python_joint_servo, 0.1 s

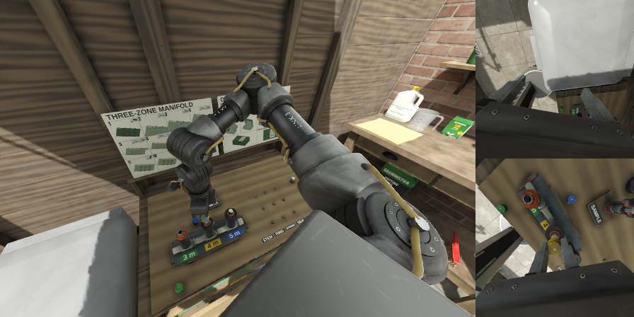R joints 107 24 -114 126 -67 3 136, 417 -168 192, 0 0 -100, 81 -59 0, 25. L joints 140 46 -132 121 -72 27 -151, 440 354 346, 0 0 -100, 80 -60 0, 110. Torso joints 817. Base. Camera 115 -56 693, 58 -51 -64, -66 -75 0
right.servo_j([1.868, 0.415, -1.986, 2.208, -1.176, 0.052, 2.373])
right.gripper.move(0.025)
left.servo_j([2.451, 0.809, -2.297, 2.104, -1.252, 0.471, -2.631])
left.gripper.move(0.110)
torso.move(0.817)
base.move(0.000, 0.000, 0.000)

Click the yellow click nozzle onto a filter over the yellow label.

right.servo_j([1.849, 0.414, -1.993, 2.200, -1.173, 0.033, 2.365])
right.gripper.move(0.000)
left.servo_j([2.450, 0.808, -2.297, 2.103, -1.252, 0.471, -2.631])
